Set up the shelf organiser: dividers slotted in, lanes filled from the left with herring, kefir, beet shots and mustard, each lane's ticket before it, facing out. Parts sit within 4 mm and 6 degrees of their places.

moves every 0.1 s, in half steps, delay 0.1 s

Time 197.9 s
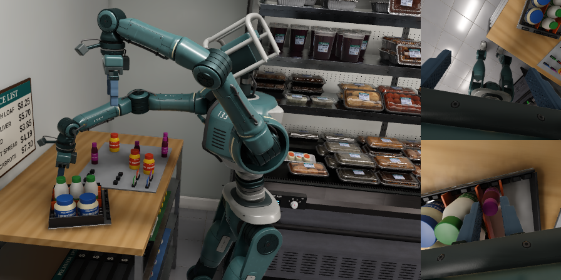C521 R374694613482598497473498596028e439624663 L438590544500600500472500596110e507559526

R500446513501500502515
R504442535499502503500
R509462559500504500500
R509478586499506498500e514478578
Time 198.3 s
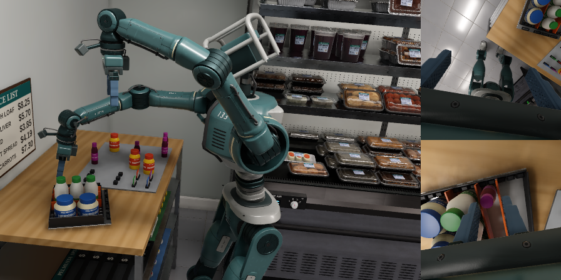C521 R375686616481598497473498596038e440619668 L438590544500600500472500596110e507559526

R511494603499510498500e519486585
R513500613500514500500e525490589
R512502611500516500500
R512500611500518500500
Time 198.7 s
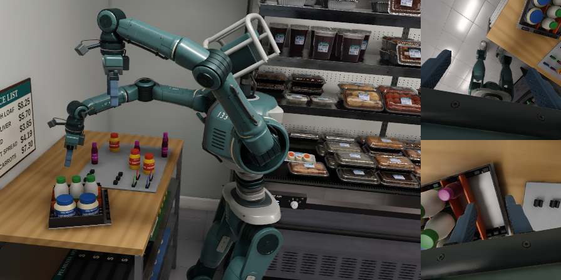C521 R377683636481598498480498598043e444616685 L438590544500600500472500596110e507559526

R513500613500520500500
R513500613500522500500
R512502611500522500500
R512502611500522500500
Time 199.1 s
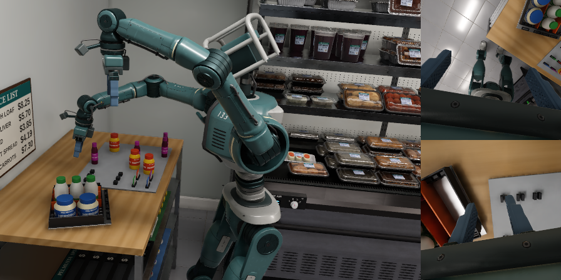C521 R380683659481598500494499600043e451616701 L438590544500600500472500596110e507559526

R512500611500520500500
R512500611500518500500
R512500611502516499500
R512500611501514497500
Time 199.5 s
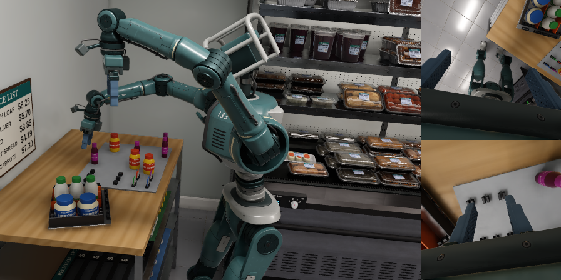C521 R382684682481598503509499600043e460617712 L438590544500600500472500596110e507559526

R512500606499512498500e535500532
R511502592500508500500e529498525
R508500572
R505500541500502500500
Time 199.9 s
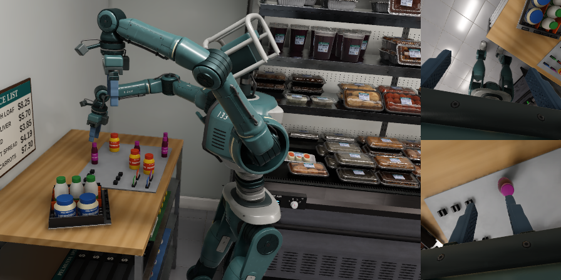C521 R385684705482598504517499599043e468617720 L438590544500600500472500596110e507559526

hold
hold
hold
hold
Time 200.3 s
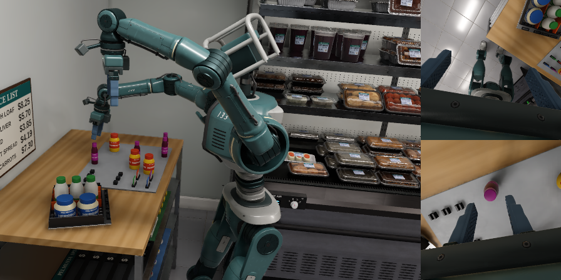C521 R386684709482598504518499598043e468617720 L438590544500600500472500596110e507559526

R492522501
R485542501
R488552502
R494544500500500500474
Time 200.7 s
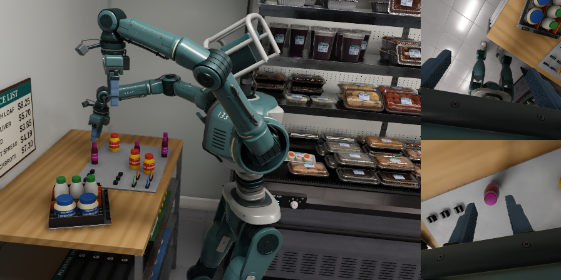C521 R384688709482598504518499598043e467619719 L438590544500600500472500596110e507559526

R500528500
R500512500
R500504500
hold
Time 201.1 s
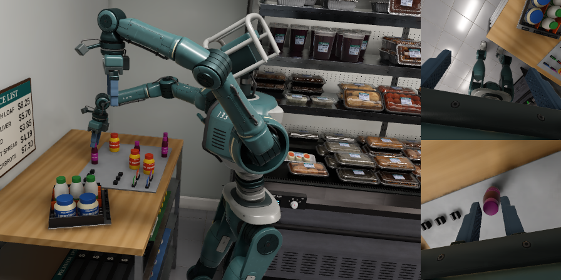C521 R384694709482598504518499598025e465620718 L438590544500600500472500596110e507559526

hold
hold
hold
R501480487
R501462470
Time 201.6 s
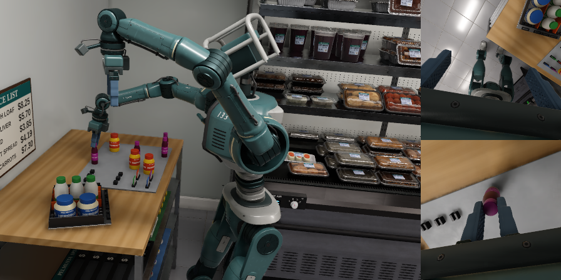C521 R384694709482598505518499598020e465620718 L438590544500600500472500596110e507559526

R500458438501496502500
R502468409500492500500
R501478390500488500500
R501482384500484500500e469484469
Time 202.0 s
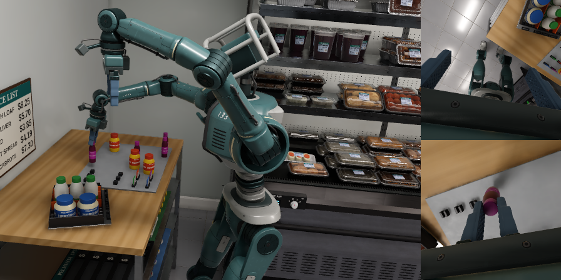C521 R384687694482598504514499599020e464618717 L438590544500600500472500596110e507559526

R503486383500482500500
R503484383500480500500
R504484385500478500500
R503486383499478498500
